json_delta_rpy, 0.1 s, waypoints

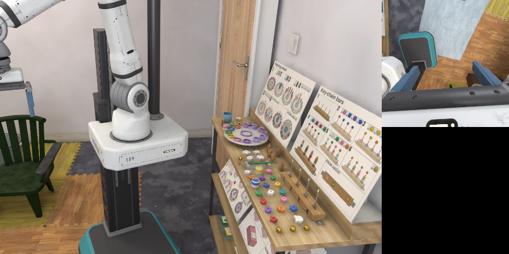R 220 -364 345, -1 -1 -100, 0 -100 1, 110. Base. Camera 1110 -291 655, -80 44 -41, 47 88 2

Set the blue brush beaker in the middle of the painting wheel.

{"arm": {"position": {"x": -10.7, "y": -6.6, "z": 0.3}, "rotation": {"roll": 0.3, "pitch": -0.5, "yaw": 0.3}}, "base": {"forward": -1.2, "left": -5.9, "turn_left": 4.4}}
